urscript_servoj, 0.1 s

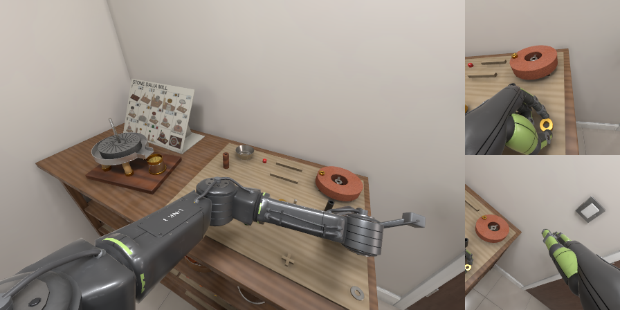R joints 92 48 -47 94 70 -104 30, 519 -283 327, -1 0 -100, 100 9 -1, 28, tips 56 104 74, 27 144 96, 4 150 106, -18 145 97, -40 124 84. L joints 70 2 -86 86 26 -83 119, 535 -123 23, 19 -39 -90, -90 -44 0, 6, tips 14 -32 123, 21 -62 125, 6 -44 69, -10 -40 61, -21 -40 55. Torso joints 360. Base. Head 28 36. Camera 101 38 525, 72 38 -58, 47 -89 0
servoj([1.5998, 0.8426, -0.8132, 1.6375, 1.2277, -1.8215, 0.5269]) # right
rq_move(181) # right
set_thumb([0.056, 0.104, 0.074]) # right
set_index([0.027, 0.144, 0.096]) # right
set_middle([0.004, 0.150, 0.106]) # right
set_ring([-0.018, 0.145, 0.097]) # right
set_little([-0.040, 0.124, 0.084]) # right
servoj([1.2191, 0.0333, -1.4938, 1.4947, 0.4540, -1.4520, 2.0802]) # left
rq_move(239) # left
set_thumb([0.014, -0.032, 0.123]) # left
set_index([0.021, -0.062, 0.125]) # left
set_middle([0.006, -0.044, 0.069]) # left
set_ring([-0.010, -0.040, 0.061]) # left
set_little([-0.021, -0.040, 0.055]) # left
set_torso([0.360])
set_base([0.000, 0.000, 0.0000])
set_head([0.4840, 0.6209])

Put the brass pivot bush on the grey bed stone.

set_thumb([0.056, 0.104, 0.075]) # right
set_index([0.027, 0.143, 0.097]) # right
set_middle([0.004, 0.153, 0.102]) # right
set_little([-0.040, 0.125, 0.084]) # right
servoj([1.2201, 0.0318, -1.4931, 1.4956, 0.4544, -1.4551, 2.0803]) # left
rq_move(255) # left
set_thumb([0.019, -0.055, 0.114]) # left
set_index([0.020, -0.039, 0.115]) # left
set_middle([0.006, -0.044, 0.066]) # left
set_ring([-0.010, -0.040, 0.058]) # left
set_little([-0.021, -0.040, 0.053]) # left
